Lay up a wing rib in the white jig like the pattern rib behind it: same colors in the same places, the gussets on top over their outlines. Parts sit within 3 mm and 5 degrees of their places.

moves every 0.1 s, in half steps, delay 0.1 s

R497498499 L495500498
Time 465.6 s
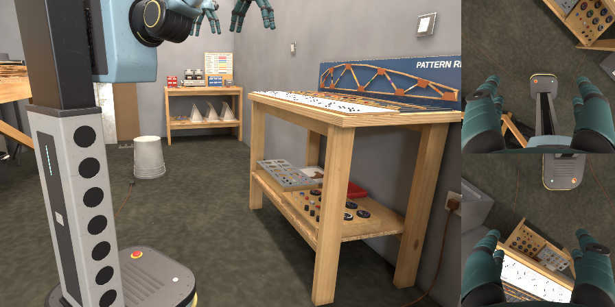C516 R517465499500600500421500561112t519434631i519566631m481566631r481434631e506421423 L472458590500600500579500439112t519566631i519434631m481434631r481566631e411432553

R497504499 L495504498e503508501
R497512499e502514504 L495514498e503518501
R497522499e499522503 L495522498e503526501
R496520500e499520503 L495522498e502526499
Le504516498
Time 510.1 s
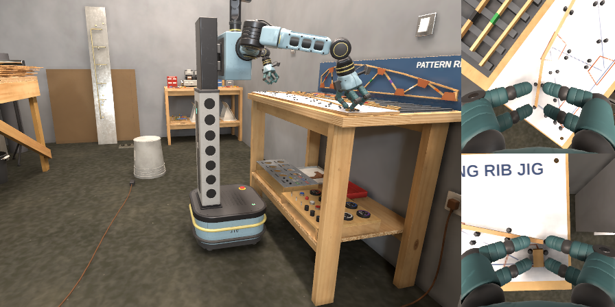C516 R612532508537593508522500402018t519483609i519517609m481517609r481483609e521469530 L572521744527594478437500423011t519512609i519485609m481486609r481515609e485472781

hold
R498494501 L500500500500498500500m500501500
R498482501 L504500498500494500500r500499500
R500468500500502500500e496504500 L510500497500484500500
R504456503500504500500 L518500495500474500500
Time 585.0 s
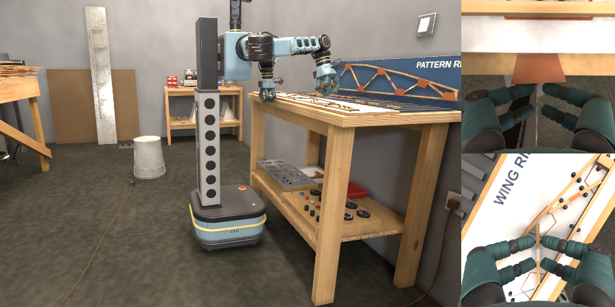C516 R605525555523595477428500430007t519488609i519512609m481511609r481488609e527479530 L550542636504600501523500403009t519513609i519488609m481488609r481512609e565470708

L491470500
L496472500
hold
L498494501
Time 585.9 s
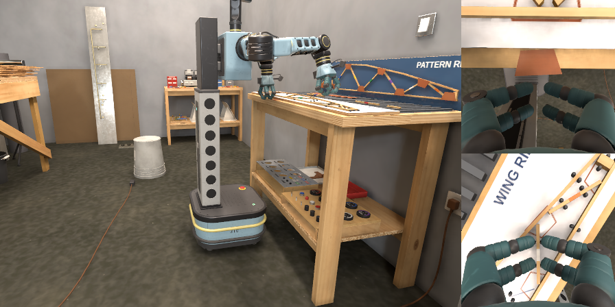C516 R605525555523595477428500430007t519488609i519512609m481511609r481488609e527479530 L549537636506600501523500403025t519521610i519480610m481480610r481520610e565468708

L522474507503500485500
L528478510505500479500
L532480510506500477500
L538484512506500474500
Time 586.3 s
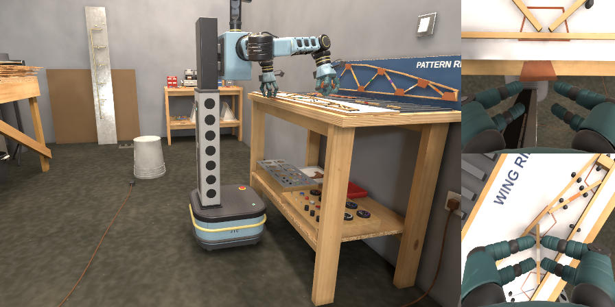C516 R605525555523595477428500430007t519488609i519512609m481511609r481488609e527479530 L553533637514599503523500403039t519528612i519473612m481473612r481527612e565465708

L540486511506500474500
L540488511506500474500
L538490512506500474500
L535492511505500475500
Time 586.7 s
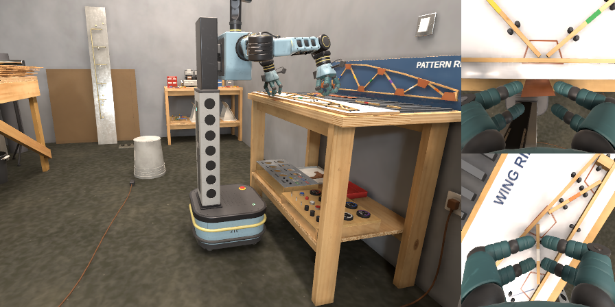C516 R605525555523595477428500430007t519488609i519512609m481511609r481488609e527479530 L561531639528596507524500403039t519528612i519473612m481473612r481527612e564460707

L530494509504500478500
L522496507505500484500
L514496506503500489500
hold
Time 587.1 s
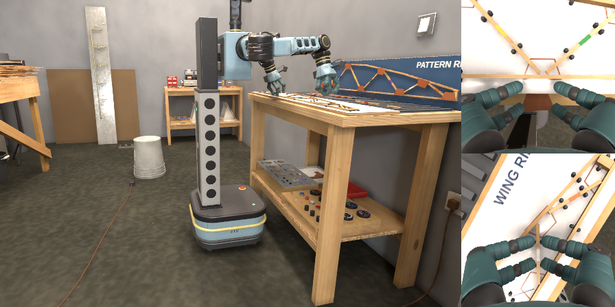C516 R605525555523595476428500430007t519488609i519512609m481511609r481488609e527479530 L566530640539592509524500403039t519528612i519473612m481473612r481527612e564457706

L502498504500500496500
hold
hold
hold
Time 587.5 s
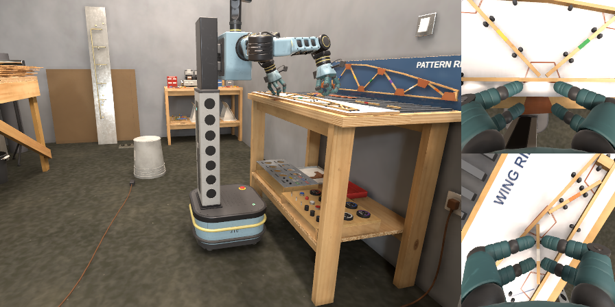C516 R605525555523595477428500430007t519488609i519512609m481511609r481488609e527479530 L567530641541591510523500403039t519528612i519473612m481473612r481527612e563457706

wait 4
L498508501500496500500
L496516502500492500500
L497522504500490500500
L496522505500490500500
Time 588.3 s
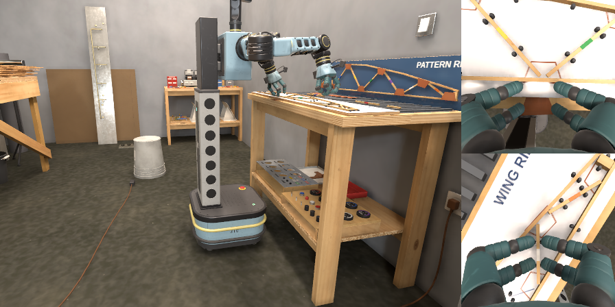C516 R605525555523595477428500430007t519488609i519512609m481511609r481488609e527479530 L567532641541591511526500403039t519528612i519473612m481473612r481527612e563457705

L497520504500492500500
L496516502
L498512501
L496508502
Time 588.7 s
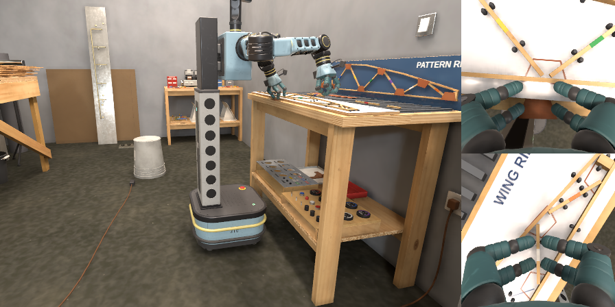C516 R605525555523595477428500430007t519488609i519512609m481511609r481488609e527479530 L567535641540591513530500405039t519528612i519473612m481473612r481527612e564459704

L498506501
hold
L498504501
hold
Lr500501501
Lt500501501m500499501
Lt500499500i500501500m500502500r500499500
Lt500497499i500505498m500505498r500495498
L498506501t500495498i500508497m500508497r500492497
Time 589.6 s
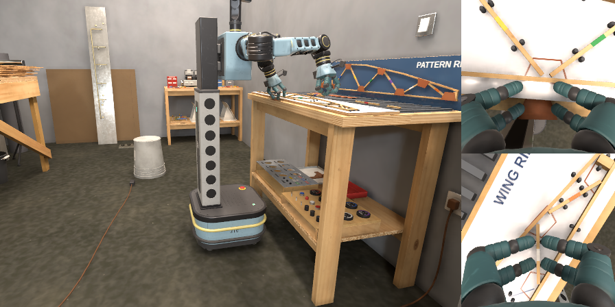C516 R605525555523595477428500430007t519488609i519512609m481511609r481488609e527479530 L567536641540591512530500405038t519527612i519473612m481473612r481527612e564459703

Lt500495497i500508496m500508496r500492496
Lt500495496i500507495m500507495r500493495
Lt500503500i500496500m500495501r500505501
Lt500504501m500494502
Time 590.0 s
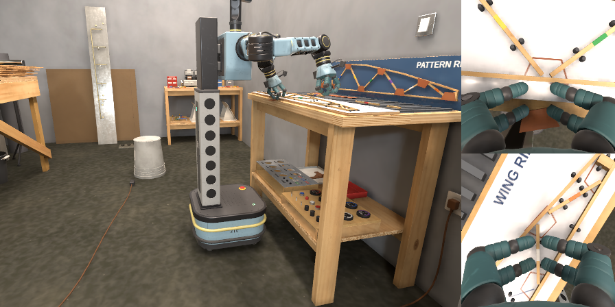C516 R605525555522595477428500430007t519488609i519512609m481511609r481488609e527479530 L567536641540591513530500405025t519522608i519480608m481481608r481519608e564460703

hold
hold
Lm500497501
Lr500503501
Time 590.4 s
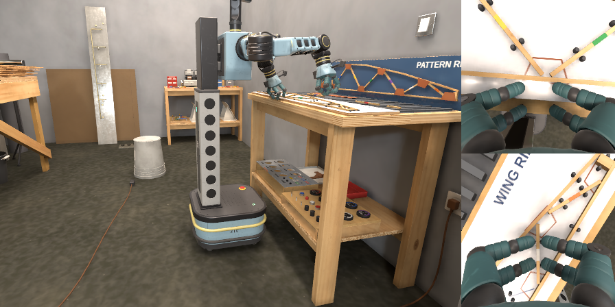C516 R605525555523595477428500430007t519488609i519512609m481511609r481488609e527479530 L567536641540591513530500405034t519525609i519475609m481476609r481524609e564460703

Lm500497501
Lm500497502r500503502
hold
Lm500497502r500503502
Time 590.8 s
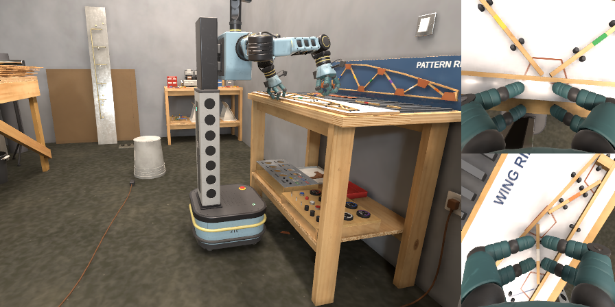C516 R605525555523595477428500430007t519488609i519512609m481511609r481488609e527479530 L567536641540591513530500405034t519525609i519475610m481475609r481525609e564460703

hold
hold
L499496503t500492499i500508499m500507500r500493500
L499488503t500488500i500511500m500511500r500489500
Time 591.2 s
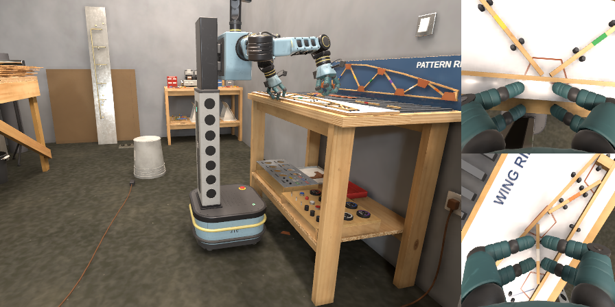C516 R605525555523595477428500430007t519488609i519512609m481511609r481488609e527479530 L567536641540591512530500405034t519525609i519475610m481475609r481525609e564460703

L499476503t500488500i500512500
L496468502t500499500i500502499m500503499r500497499
L496468502t500498498i500505497m500505497r500495497
L499472503t500499499i500501499m500501499r500499499
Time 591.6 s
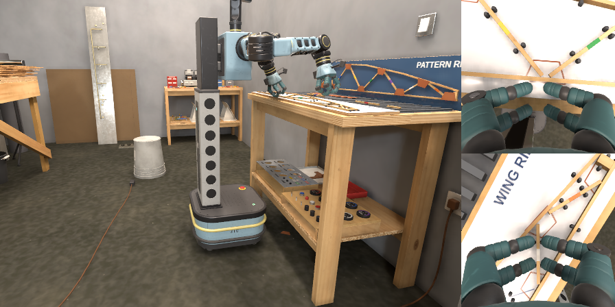C516 R605525555523595477428500430007t519488609i519512609m481511609r481488609e527479530 L567532641540591512530500405014t519515609i519485609m481484609r481516609e564458704

L508474507500506500500t500495498i500505498m500504498r500496498
L519472515500514500500t500495498i500506497m500505497r500495497
L541476530500526500500t500496498i500506497m500506497r500494497
L562482544501540502500t500501501i500499501m500500501r500500501
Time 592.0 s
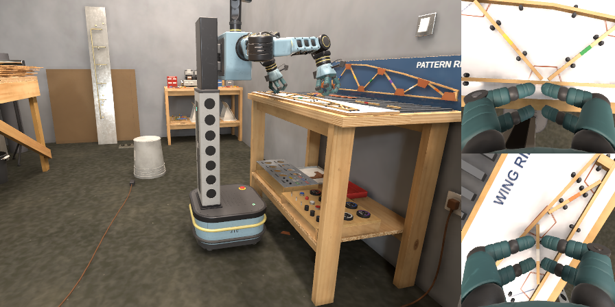C516 R605525555523595477428500430007t519488609i519512609m481511609r481488609e527479530 L569528642540591511526500403005t519511607i519490606m481488607r481512607e563456707

L584490559501554502500t500500501i500500501m500501501r500499501
L596494569499562503500t500502502i500497503m500498503r500502503
L603496574499568503500
L605498578501570502500t500501501
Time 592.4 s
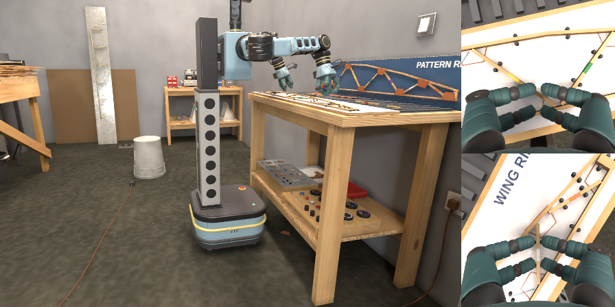C516 R605525555523595477428500430007t519488609i519512609m481511609r481488609e527479530 L583526651540592498496500400005t519511608i519489608m481489608r481511608e563455723

L605498578501570502500i500499501
L603500579501570502500
L601500580501572502500
L601498580503572501500
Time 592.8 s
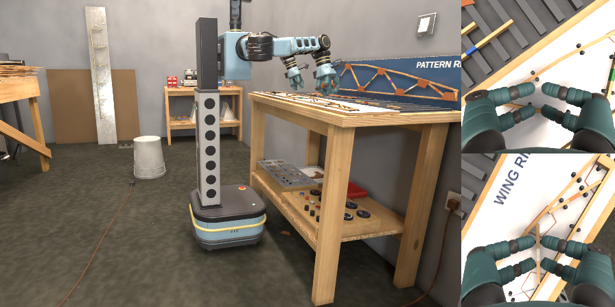C516 R605525555523595477428500430007t519488609i519512609m481511609r481488609e527479530 L600526663534593484457500410007t519512609i519488609m481488609r481512609e558458742

L601498580503572501500
L600500581503572501500
L598504581503572501500
L597508580503570501500
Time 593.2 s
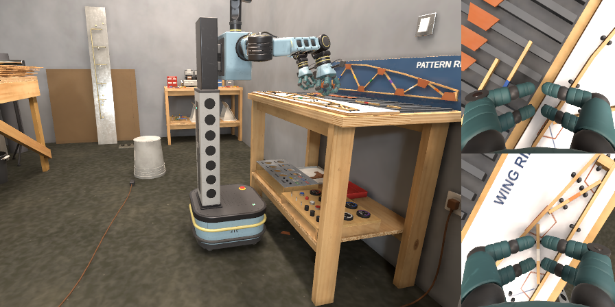C516 R605525555523595477428500430007t519488609i519512609m481511609r481488609e527479530 L617526676523593473424500435007t519512609i519488609m481488609r481512609e555464749

L589510577502566499500
L577512568502558499500
L557510551502544499500
L537508535502530499500
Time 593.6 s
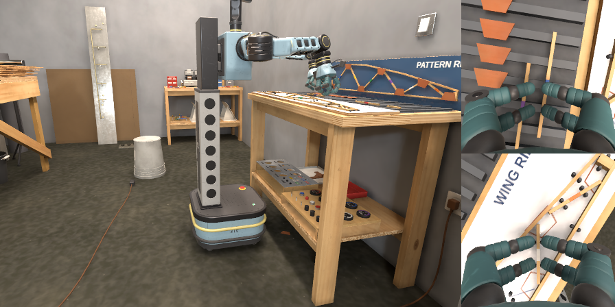C516 R606525555523595476428500430007t519488609i519512609m481511609r481488609e527479530 L632528689511594467406499466007t519512609i519488609m481488609r481512609e558471745

L519504519501518497500
hold
hold
L498498501502500499500
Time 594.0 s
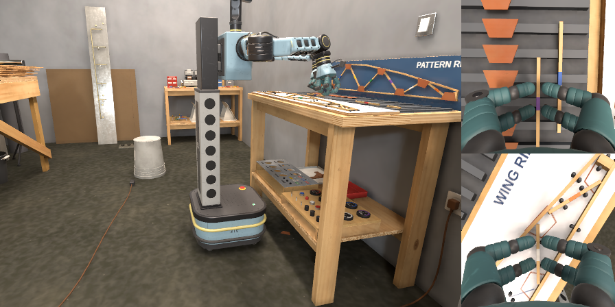C516 R605525555523595477428500430007t519488609i519512609m481511609r481488609e527479530 L636529692508594466403500476007t519512609i519488609m481488609r481512609e560473740

hold
hold
hold
hold
hold
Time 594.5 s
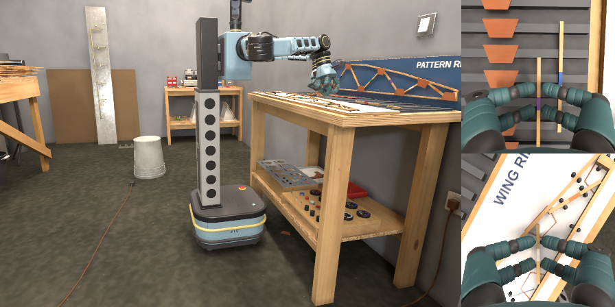C516 R605525555523595477428500430007t519488609i519512609m481511609r481488609e527479530 L636529692508594467403500476007t519512609i519488609m481488609r481512609e560473739

R504498512499498498500t500490500i500510500m500511500r500490500
R515498524499492498500
R535500549499484498500 L496500502
R552500572499478498500
R570500597499470498500
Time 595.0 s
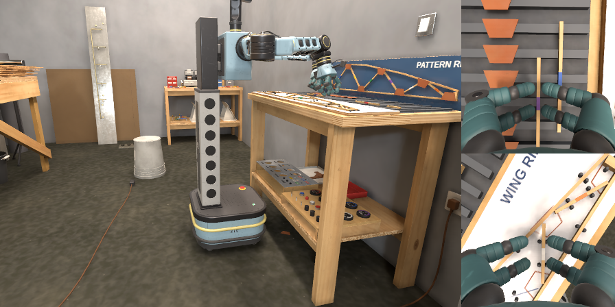C516 R608525558524594477431500428025t519479609i519520610m481521610r481480610e530478530 L636529692508594467403500476007t519512609i519488609m481488609r481512609e560473739

R580498611498466496500
R587498621498462496500
R589498625499460494500e622458555
R590498626499460494500
